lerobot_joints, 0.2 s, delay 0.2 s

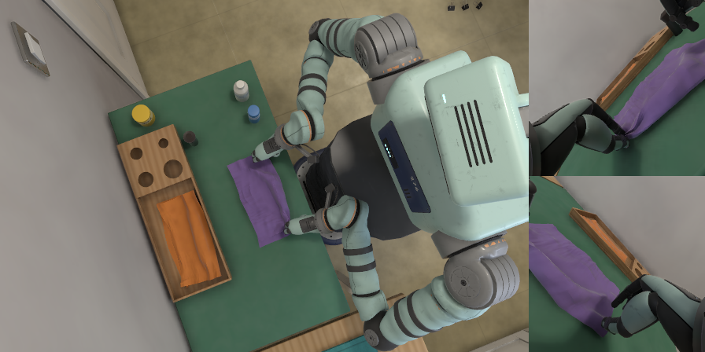R joints 4 35 -38 142 29 -110 87, 326 -166 48, 9 0 -100, 100 -3 9, 10, tips 13 23 104, 13 56 105, 6 36 62. L joints 38 29 -84 126 22 -124 132, 331 35 20, 31 -2 -95, -95 4 -31, 0, tips 12 -30 105, 14 -43 105, 5 -38 53. Torso joints 280. Base. Camera 386 -3 1165, -4 -10 -99, -93 36 0
{"right_j1.pos": 4.1, "right_j2.pos": 35.0, "right_j3.pos": -38.0, "right_j4.pos": 141.8, "right_j5.pos": 28.9, "right_j6.pos": -109.7, "right_j7.pos": 87.4, "right_grip.pos": 13, "right_thumb_x.pos": 12.7, "right_thumb_y.pos": 23.2, "right_thumb_z.pos": 104.5, "right_index_x.pos": 12.9, "right_index_y.pos": 55.7, "right_index_z.pos": 105.3, "right_middle_x.pos": 5.7, "right_middle_y.pos": 36.2, "right_middle_z.pos": 62.4, "left_j1.pos": 38.3, "left_j2.pos": 29.0, "left_j3.pos": -83.6, "left_j4.pos": 125.9, "left_j5.pos": 22.5, "left_j6.pos": -123.6, "left_j7.pos": 132.2, "left_grip.pos": 0, "left_thumb_x.pos": 12.3, "left_thumb_y.pos": -30.3, "left_thumb_z.pos": 105.5, "left_index_x.pos": 14.0, "left_index_y.pos": -43.0, "left_index_z.pos": 105.5, "left_middle_x.pos": 5.1, "left_middle_y.pos": -37.7, "left_middle_z.pos": 53.2, "t1.pos": 279.9, "forward.pos": 0.0, "left.pos": 0.0, "turn_left.pos": 0.0}

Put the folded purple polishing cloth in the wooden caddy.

{"right_j1.pos": 3.1, "right_j2.pos": 34.7, "right_j3.pos": -38.7, "right_j4.pos": 142.7, "right_j5.pos": 27.6, "right_j6.pos": -110.8, "right_j7.pos": 88.2, "right_grip.pos": 12, "right_thumb_x.pos": 12.6, "right_thumb_y.pos": 23.4, "right_thumb_z.pos": 104.6, "right_index_x.pos": 12.8, "right_index_y.pos": 55.5, "right_index_z.pos": 105.3, "right_middle_x.pos": 5.7, "right_middle_y.pos": 36.1, "right_middle_z.pos": 62.4, "left_j1.pos": 38.3, "left_j2.pos": 29.0, "left_j3.pos": -83.5, "left_j4.pos": 125.9, "left_j5.pos": 22.5, "left_j6.pos": -123.6, "left_j7.pos": 132.2, "left_grip.pos": 0, "left_thumb_x.pos": 13.5, "left_thumb_y.pos": -46.3, "left_thumb_z.pos": 99.9, "left_index_x.pos": 16.6, "left_index_y.pos": -28.6, "left_index_z.pos": 99.6, "left_middle_x.pos": 5.1, "left_middle_y.pos": -37.8, "left_middle_z.pos": 53.1, "t1.pos": 279.6, "forward.pos": -0.1, "left.pos": -0.1, "turn_left.pos": 0.0}
